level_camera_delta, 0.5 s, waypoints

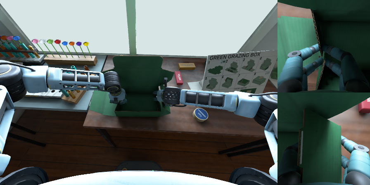R 139 561 387, 1 82 57, 100 -2 1, 46, tips 18 -25 131, 19 38 132, -19 26 131, -19 -24 131. L -113 563 355, 0 98 21, 100 0 0, 0, tips 19 0 127, 19 -12 128, -19 -7 127, -19 5 126. Base. Head 0 54. Camera 619, 0 81 59, 100 0 0

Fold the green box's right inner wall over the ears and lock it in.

R476492514517494498468t501523491i500453482m500464484r500535484 L500506504499499499500t499481487i500535476m500532477r500471479 B500500500
